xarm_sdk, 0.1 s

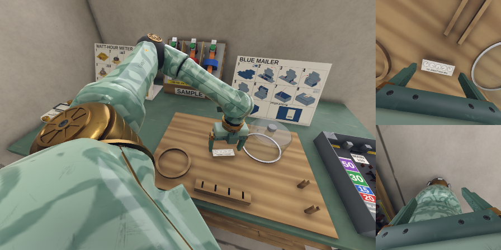R 167 -253 440, -1 0 -100, -63 -78 0, 110. L 414 281 917, 0 -1 -100, 87 -49 0, 103. Base. Head 58 44. Camera 112 70 1370, 38 61 -69, 85 -52 0
right.set_servo_cartesian([167.3, -252.9, 440.3, 179.8, 0.5, -38.9])
right.set_gripper_position(850)
left.set_servo_cartesian([414.0, 281.1, 917.4, -180.0, 0.5, 60.7])
left.set_gripper_position(798)
base.move(0.0, 0.0, 0.0)
head.move(58.4, 44.0)

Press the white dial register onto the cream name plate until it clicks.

left.set_servo_cartesian([414.2, 281.0, 906.5, -179.9, 0.2, 60.7])
